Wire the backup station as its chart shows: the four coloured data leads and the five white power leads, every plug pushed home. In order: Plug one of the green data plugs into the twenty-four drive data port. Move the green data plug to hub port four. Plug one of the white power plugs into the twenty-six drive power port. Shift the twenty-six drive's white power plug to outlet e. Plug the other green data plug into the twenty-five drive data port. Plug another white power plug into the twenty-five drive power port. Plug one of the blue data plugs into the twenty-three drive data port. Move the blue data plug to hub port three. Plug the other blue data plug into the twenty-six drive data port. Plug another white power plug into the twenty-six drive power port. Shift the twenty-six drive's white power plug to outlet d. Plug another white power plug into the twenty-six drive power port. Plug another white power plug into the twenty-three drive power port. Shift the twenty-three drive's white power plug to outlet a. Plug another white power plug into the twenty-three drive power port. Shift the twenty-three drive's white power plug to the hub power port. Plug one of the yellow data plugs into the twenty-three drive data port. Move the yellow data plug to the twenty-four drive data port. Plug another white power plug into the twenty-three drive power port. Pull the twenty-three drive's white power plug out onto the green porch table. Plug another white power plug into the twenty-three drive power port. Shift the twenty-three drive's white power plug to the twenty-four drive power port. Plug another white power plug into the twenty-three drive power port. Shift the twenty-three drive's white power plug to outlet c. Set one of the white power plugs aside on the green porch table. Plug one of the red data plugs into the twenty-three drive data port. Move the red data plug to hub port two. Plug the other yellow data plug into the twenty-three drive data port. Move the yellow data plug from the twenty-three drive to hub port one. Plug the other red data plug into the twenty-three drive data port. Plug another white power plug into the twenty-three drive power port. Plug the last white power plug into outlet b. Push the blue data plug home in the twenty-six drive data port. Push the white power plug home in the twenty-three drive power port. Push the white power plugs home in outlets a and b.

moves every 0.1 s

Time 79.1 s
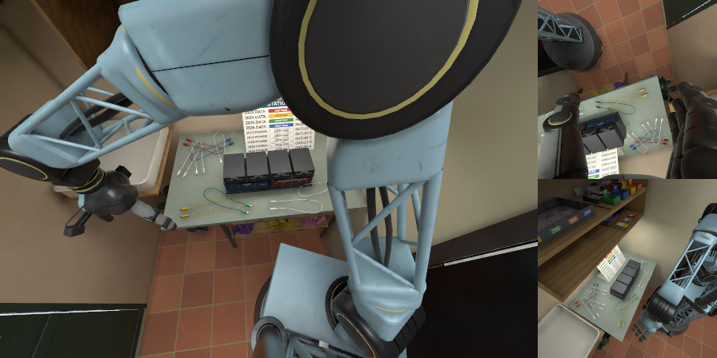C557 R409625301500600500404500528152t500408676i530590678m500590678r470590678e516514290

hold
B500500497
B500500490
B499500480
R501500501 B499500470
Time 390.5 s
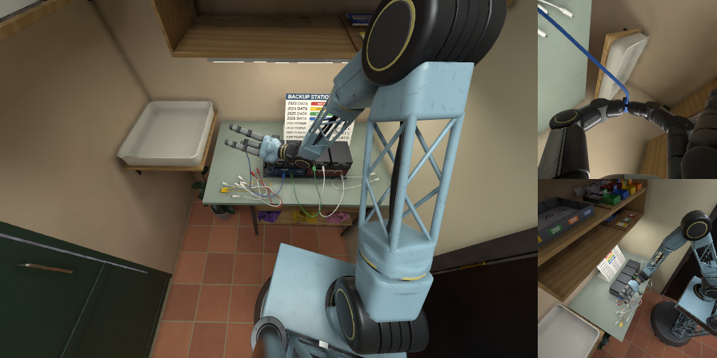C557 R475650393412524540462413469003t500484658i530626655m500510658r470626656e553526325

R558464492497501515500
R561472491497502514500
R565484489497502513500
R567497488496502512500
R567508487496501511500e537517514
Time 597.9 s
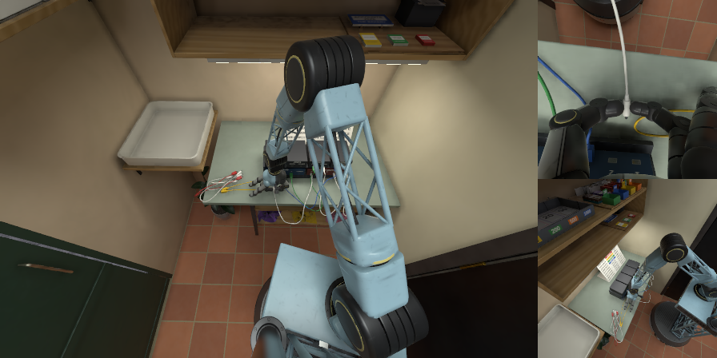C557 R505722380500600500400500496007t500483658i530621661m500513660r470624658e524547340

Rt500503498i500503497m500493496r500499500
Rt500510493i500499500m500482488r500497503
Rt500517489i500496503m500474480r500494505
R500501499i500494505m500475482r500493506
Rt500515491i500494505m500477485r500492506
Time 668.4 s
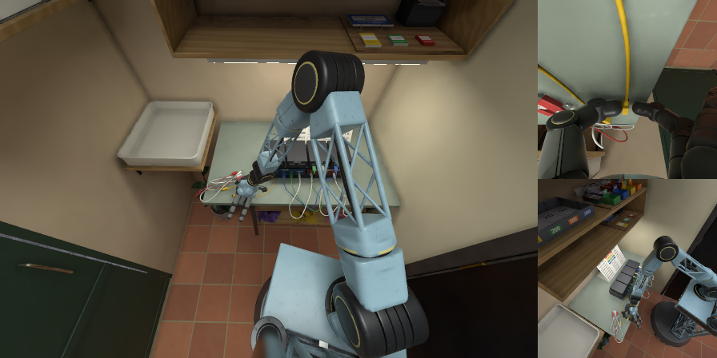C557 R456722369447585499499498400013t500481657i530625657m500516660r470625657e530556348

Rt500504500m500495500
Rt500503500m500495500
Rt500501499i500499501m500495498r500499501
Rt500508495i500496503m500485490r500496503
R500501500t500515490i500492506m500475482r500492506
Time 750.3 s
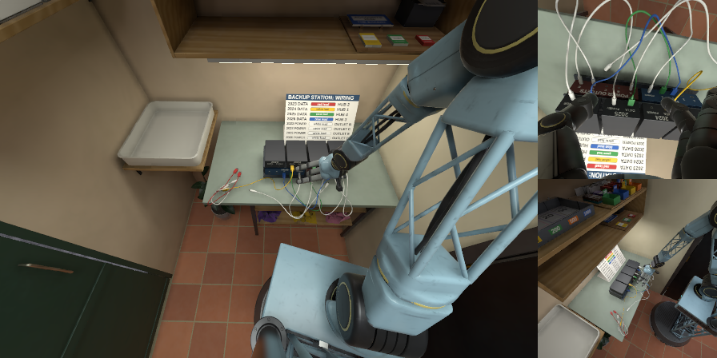C557 R562680377498593537400502490109t500437677i530625657m500569679r470624657e563511301

R491500499501494494500t500510499m500490499
R490500500500494494500t500509500m500489500
R489500500500494494500t500504500m500489500
R490499500500494494500t500502500m500489500
R486499500499493493500t500502500m500488499
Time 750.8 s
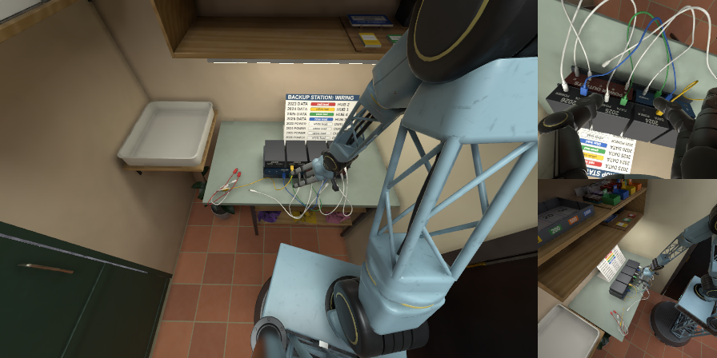C557 R557680376503592538403511480084t500446676i530625657m500554678r470624657e548512302

R483498501499492493500t500504499m500488493
R482499501499492493500t500508495m500488488
R477499500497490492500t500510490m500489484
R461498500494485489500t500511486m500490488
R446497502491480487500t500511485m500490493e473503496
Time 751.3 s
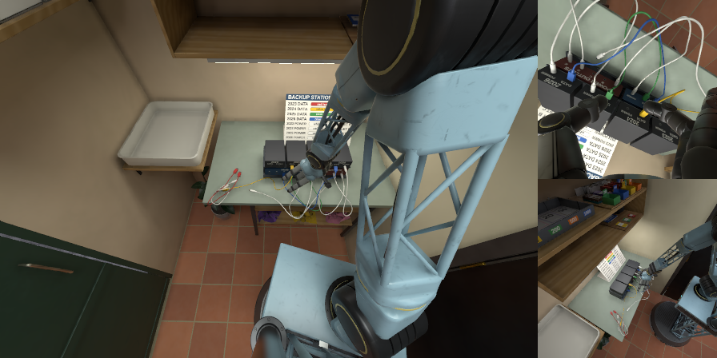C557 R545679376509593535411523461054t500457668i530625657m500535662r470624657e535512300

R437498502489478489500t500510490m500490498e484504502
R436500502487478492500t500507494m500494499
R438504501487479496500t500505498m500495500
R438508501486478499500t500504500m500495500
R438513500486478502500t500504501m500496500
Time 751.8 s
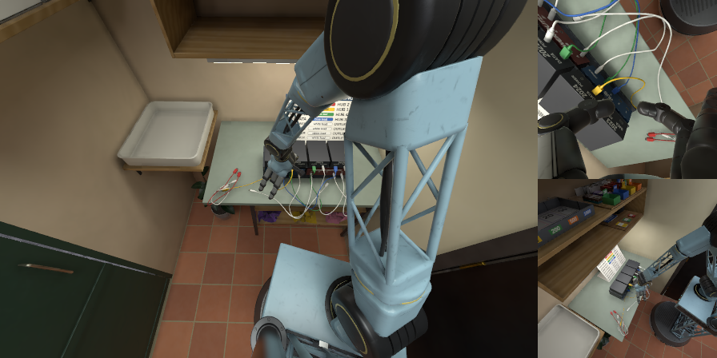C557 R513680377512598519437522426033t500469656i530625657m500525660r470624657e531516306

R440517501487478504500t500504501
R442522500489478505500t500505501e500526539
R445526501490479505500t500503500i500499500m500497499r500499501e497530540
R452531501492482505500t500499500i500500499m500500501r500501500e495532539
R464535501494486505500t500502500i500500499m500500501e494532536
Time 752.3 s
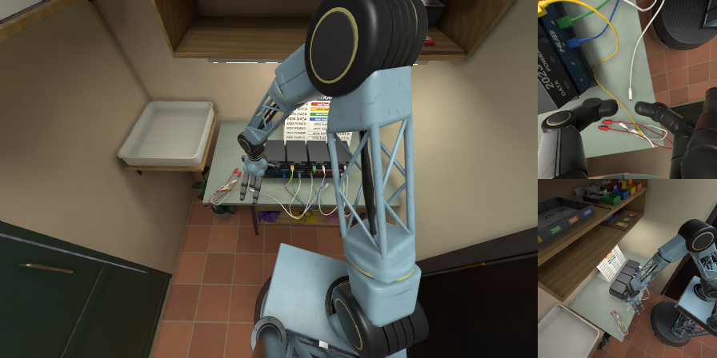C557 R485692376503600502468503405024t500474657i530623658m500521660r470625657e530530325

R479537501t500503499i500500501m500496498r500498501
R491536500t500502501i500501500m500501500r500499501
R498531500501500501500t500502500m500501500r500502498
R501523500
R501511500r500503497
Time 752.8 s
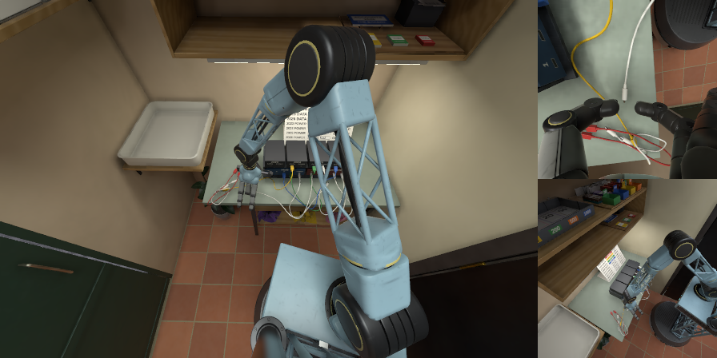C557 R478708376500600500475500403023t500475658i530625657m500522660r470623659e524542336

hold
Rr500503497
R501500500
hold
hold
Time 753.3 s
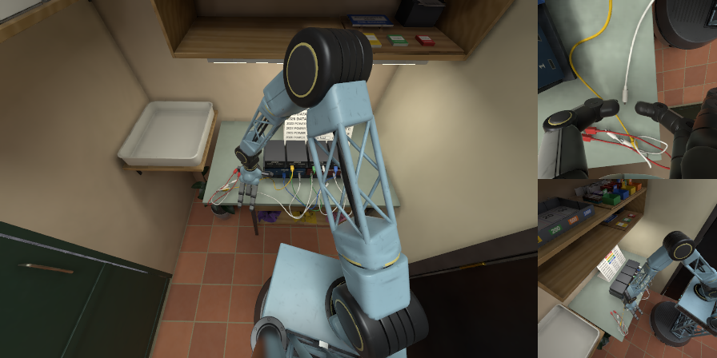C557 R479709376500600500475500403023t500476658i530625657m500522660r470622659e524542336

R500500500
R500503500
R500505500
R500506500
R499505501
R499506501
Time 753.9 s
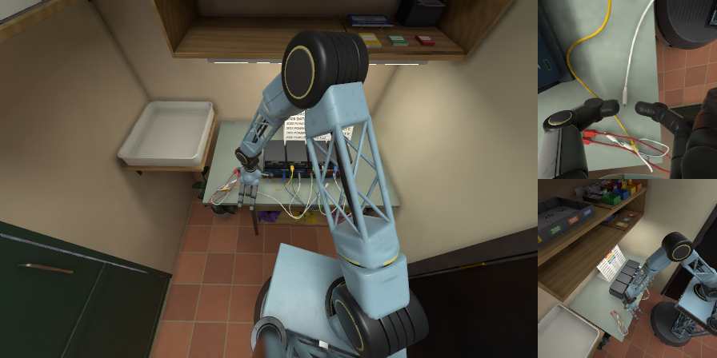C557 R478711377500600500475500403023t500476658i530625657m500522660r470622659e523544337

R499506500
R500506500
R500505500
R499506501
R499506501
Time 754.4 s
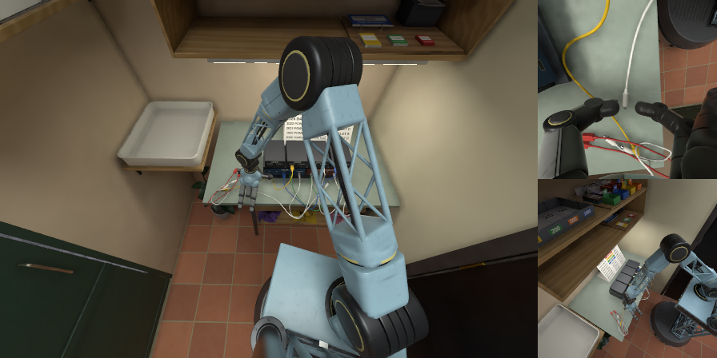C557 R478715377500600500475500403023t500476658i530625657m500522660r470622659e522546339

R499506501
R500505500
R500505500
R500506500
R500506501
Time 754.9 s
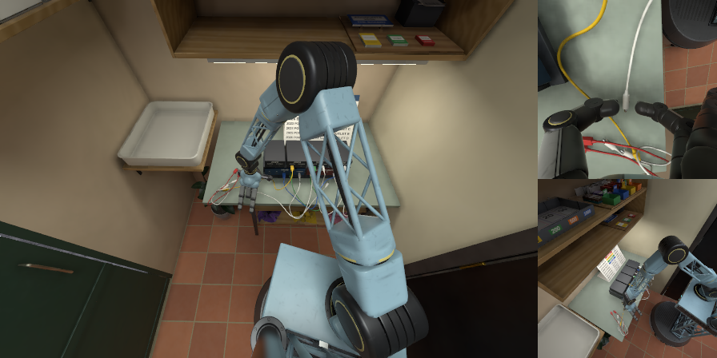C557 R478718377500600500475500403023t500476658i530625657m500522660r470622659e520548340

R500506500
R500504500
R500504500
R500504500
R500505500
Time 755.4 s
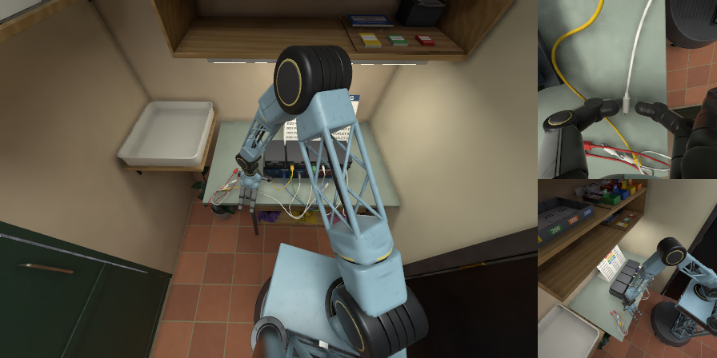C557 R478720377500600500475500403023t500476658i530625657m500522660r470622659e519550341

R500505500
R501505500
R501505499
R500505499
R500504499
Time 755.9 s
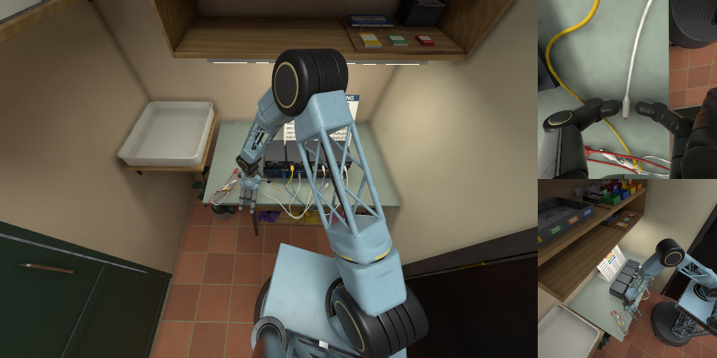C557 R478723377500600500475500403023t500476657i530625657m500522660r470622659e518552342

R500500500
hold
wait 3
Rt500499501m500501501
Rt500502501m500498501r500503498
Rt500505500m500496500
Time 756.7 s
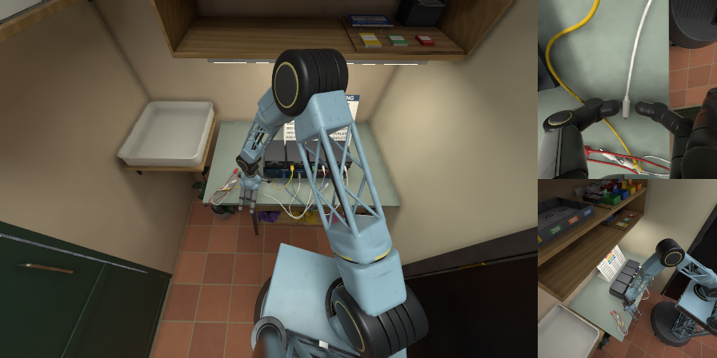C557 R478722377500600500475500403022t500476658i530625657m500522660r470623659e519552342

Rt500505500m500495500
Rm500495500
Rt500503500m500495500
Rt500503500m500495500
Rt500503500m500495500
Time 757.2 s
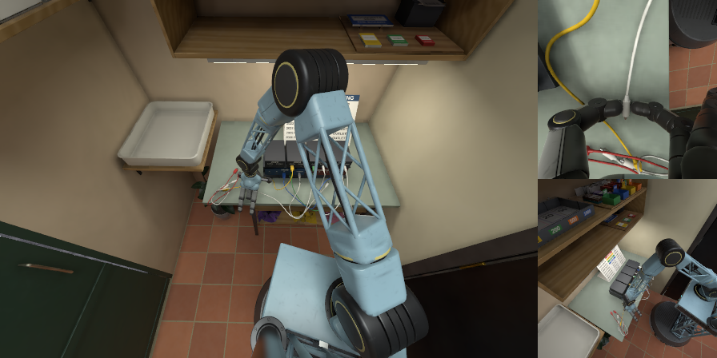C557 R478722377500600500475500403010t500481658i530625657m500515660r470624657e519552342

Rt500504500m500495500
Rt500500499m500499499
Rt500507496i500497502m500488493r500496504
Rt500513491i500494505m500477484r500493506
Rt500517489i500492507m500473480r500493506
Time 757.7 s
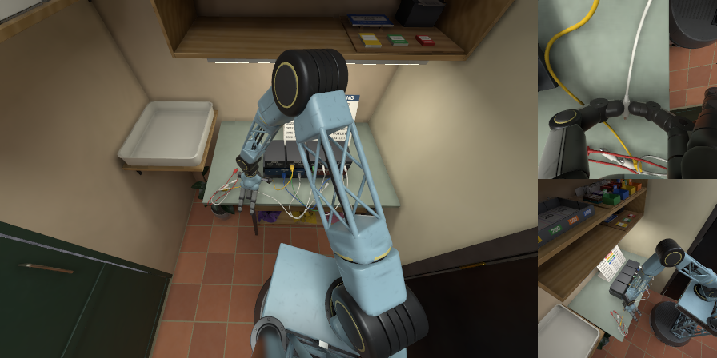C557 R478723377500600500475500403004t500483657i530622659m500511659r470622659e519552342

R500500500i500492506m500475482r500492506
R500501500t500518490i500492506m500473482r500492506
Ri500492506r500492506
Ri500492505r500492505
Ri500492505m500473481r500492505
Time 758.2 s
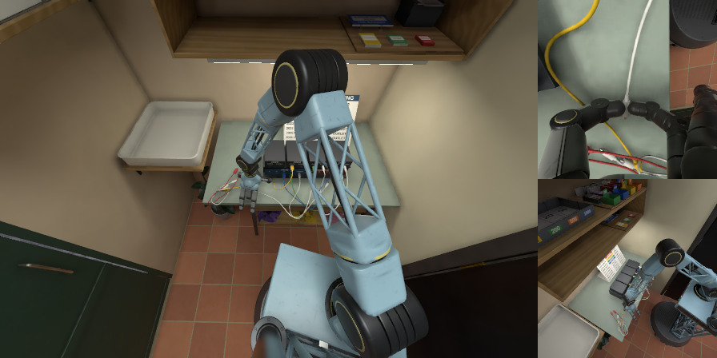C557 R478723378500600500475500403003t500485657i530611668m500511659r470610668e518552342

Ri500493504r500492505
Ri500493504r500492505
Ri500493504r500493504
hold
R500499500
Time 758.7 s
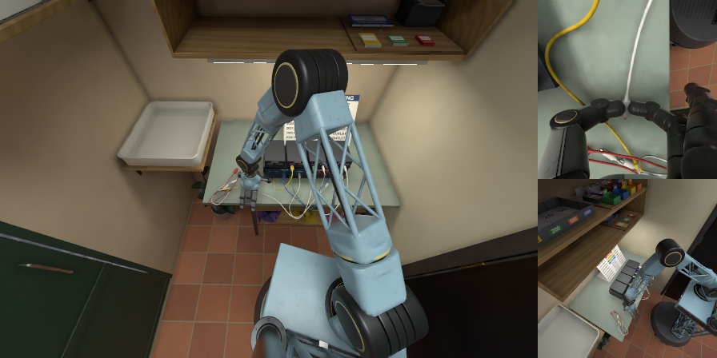C557 R478723378500600500475500403003t500485657i530600674m500511659r470599675e518552342

R500497500
R501494500
R501489499
R500484500
R500479500
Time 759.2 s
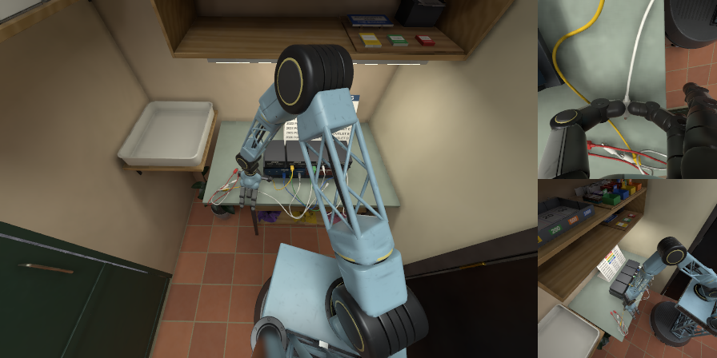C557 R478720377500600500475500403003t500485657i530599675m500511659r470599675e520549340

R500479500
R500487500
hold
hold
hold
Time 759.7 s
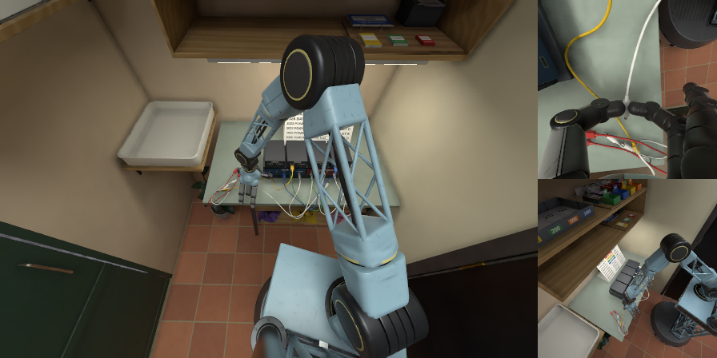C557 R478713377500600500475500403003t500485657i530599675m500511659r470599675e523545338

hold
Rt500517489i500512493m500472480r500512493
Ri500518489r500518489
Ri500518489r500518489
Ri500514489r500514489
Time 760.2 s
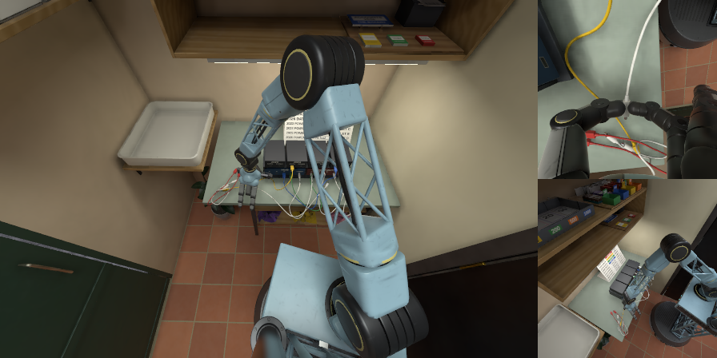C557 R478713377500600500475500403003t500485657i530615666m500511659r470615666e523545338

Ri500508493r500508493
Ri500506494r500506494
Ri500507494r500507494
hold
hold
R503491499
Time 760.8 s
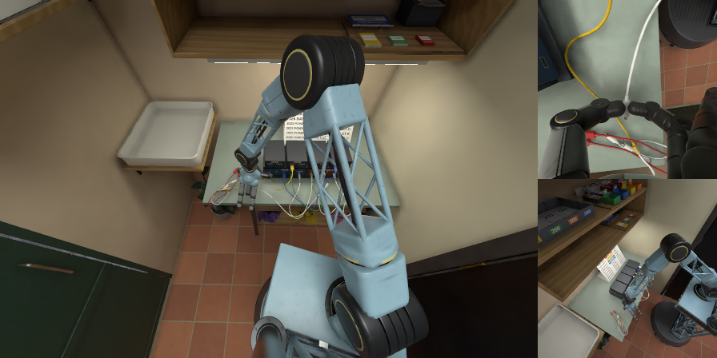C557 R478713377500600500475500403003t500485657i530624658m500511659r470623658e523545338

R505481498
R507471498501502500500
R508465497503505500500
R509459496504507500500
R510455496505509500500
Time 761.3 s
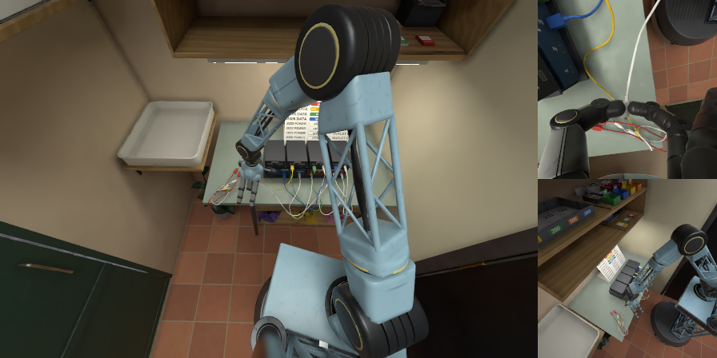C557 R482696376500600505468504406003t500485657i530624657m500511659r470624658e528534329

R512453497506509499500
R512453497506508499500e506467459
R512453497505507500500e510470460
R513454498504507501500e514473461
R515455499504507501500
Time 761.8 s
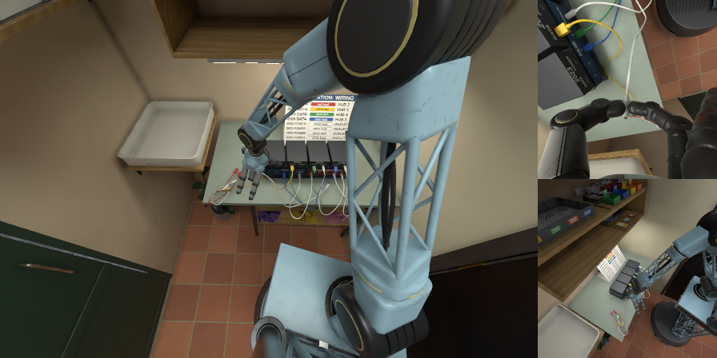C557 R488672375500599514455513412003t500485657i530624657m500511660r470624658e533517308

R515454499504507501500
R517454499504506501500
R519456498504505501500
R521457499503504502500
R521457499502504502500
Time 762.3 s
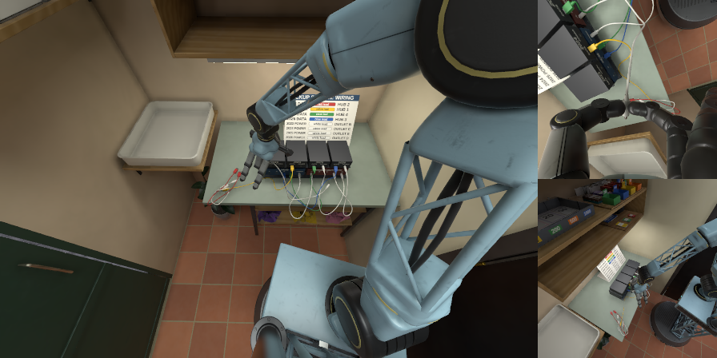C557 R496651374499598521447517417003t500485657i530624657m500511660r470624658e543506288

R523457499502504502500
R523457498502504502500
R524458498502504503500
R524458498501503503500
R523458498501502503500
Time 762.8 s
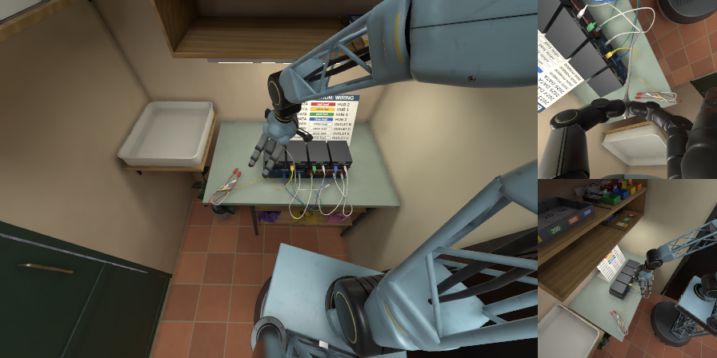C557 R509627373495597525440517422003t500485657i530624657m500511660r470624658e551501268

R522457498501502504500
R522457498500502504500
R520456499500502504500
R517455500500501504500
R515454500499501504500
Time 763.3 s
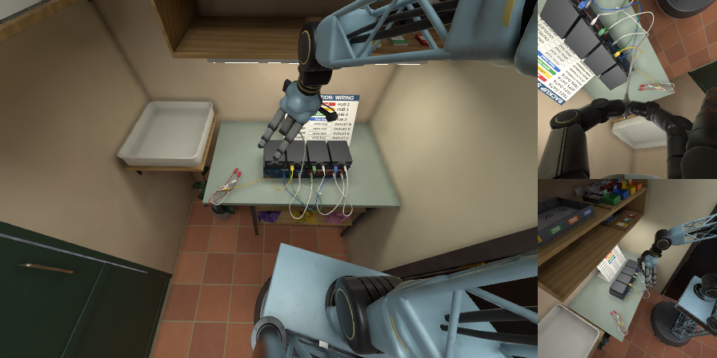C557 R519604373488596526437513423003t500485657i530624657m500511660r470624658e554499251

R513454502499501505500
R511454505499501505500
R508454506498501505500
R507453507498501504500
R506455507498500504500
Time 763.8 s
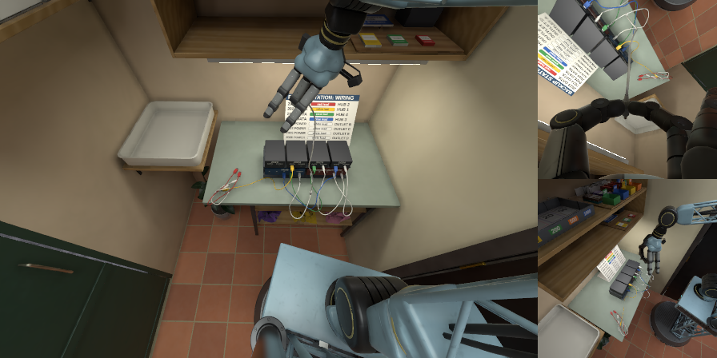C557 R523580375480595524435506424003t500485657i530624657m500511660r470624658e554499245

R506458507498500504500
R505464506498500504500
R504470506499500504500
R503476505499500503500
R502481504
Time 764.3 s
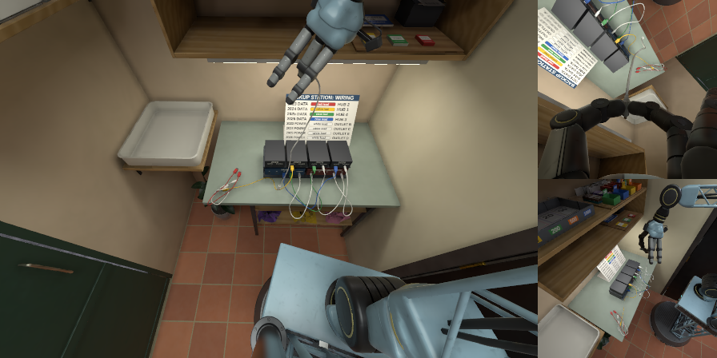C557 R525564377475594522435500424003t500485657i530624657m500511660r470624658e555499248

R501490502499501501500
hold
R501500500
hold
hold
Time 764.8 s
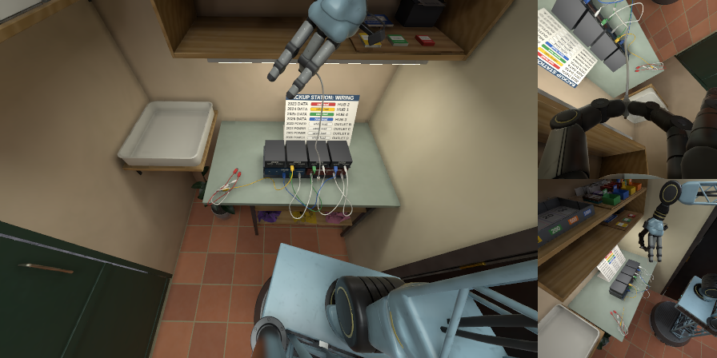C557 R525562378474594522434499425003t500485657i530624657m500511660r470624658e555499248

hold
hold
hold
hold
hold
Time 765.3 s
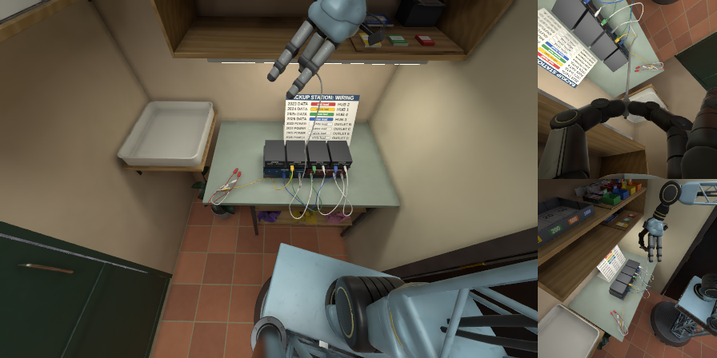C557 R525562378474594522434499425003t500485657i530624657m500511660r470624658e555499249

hold
hold
hold
hold
hold
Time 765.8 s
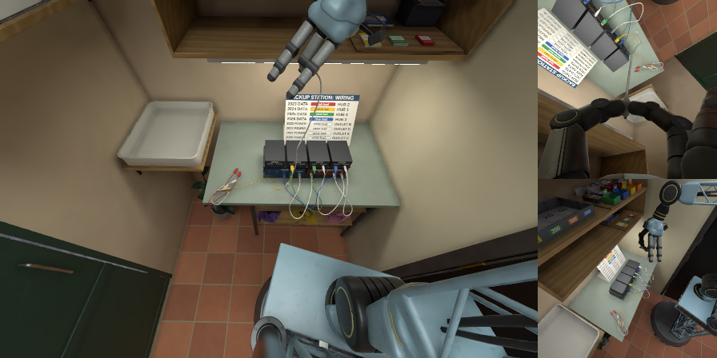C557 R525562378474594522434499425003t500485657i530624657m500511660r470624658e555499248

hold
hold
hold
hold
hold
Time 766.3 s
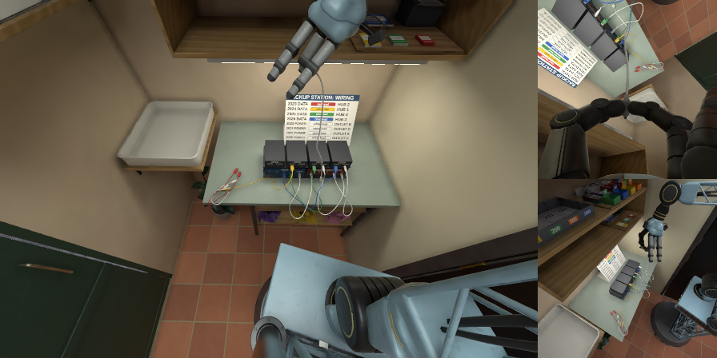C557 R525562378474594522434499425003t500485657i530624657m500511660r470624658e555499248

hold
hold
hold
hold
R495500501501500501500
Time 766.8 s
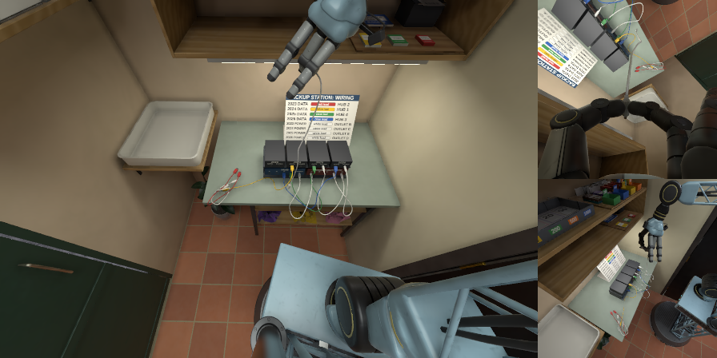C557 R525562378474594522434499425003t500485657i530624657m500511660r470624658e555499248

R490501503502500502500
R484501505503501503500
R479502507504502504500
R473503509505503505500
R468503510506503506500
